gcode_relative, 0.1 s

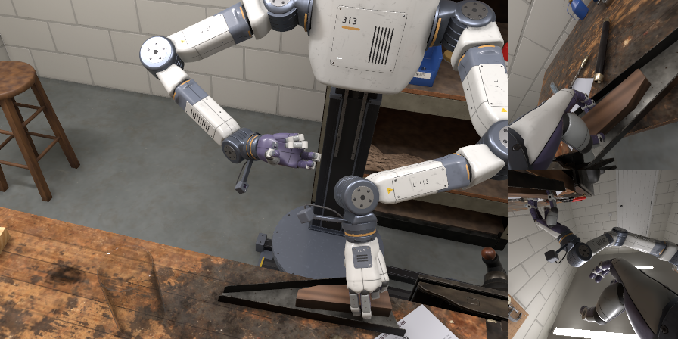R 485 -102 237, 70 26 66, -21 96 -16, 57, tips 15 11 124, 24 83 125, 6 83 125, -10 40 66, -21 39 60. L 636 82 28, -8 22 -97, -98 -19 4, 45, tips 14 -17 124, 23 -77 126, 5 -77 125, -10 -43 56, -22 -42 50. Camera 1172 -3 825, -72 -19 -67, -26 96 1

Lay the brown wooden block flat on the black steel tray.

T2 G91 G1 X0.0 Y0.0 Z0.0 A0.0 B0.0 C0.0 S49.9
T2 M100 (thumb) 0.1 2.0 0.0
T2 M100 (index) 0.2 -2.4 0.2
T2 M100 (middle) 0.0 -2.3 0.1
